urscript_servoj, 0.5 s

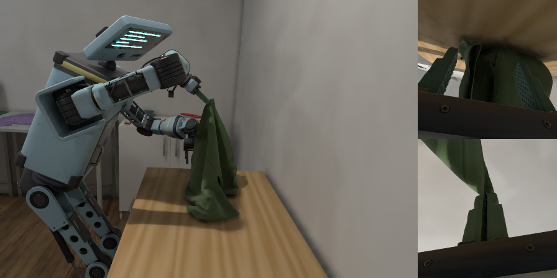R joints 137 12 -90 109 -116 84 -92, 506 50 1172, 75 16 -64, -21 98 0, 3. L joints 52 40 -35 102 88 -70 -54, 477 137 861, 5 -76 -64, 100 7 -1, 70. Torso joints 438. Base. Camera 408 -1318 1370, 8 96 -26, 100 -7 6
servoj([2.3977, 0.2124, -1.5720, 1.9034, -2.0212, 1.4577, -1.5991]) # right
rq_move(248) # right
servoj([0.9088, 0.7010, -0.6195, 1.7748, 1.5436, -1.2199, -0.9377]) # left
rq_move(92) # left
set_torso([0.438])
set_base([0.000, 0.000, 0.0000])

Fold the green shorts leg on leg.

servoj([2.3978, 0.2134, -1.5716, 1.9050, -2.0227, 1.4570, -1.5987]) # right
rq_move(243) # right
servoj([0.8981, 0.6719, -0.6324, 1.7724, 1.5388, -1.2066, -0.9591]) # left
rq_move(127) # left
set_base([0.000, 0.000, 0.0001])
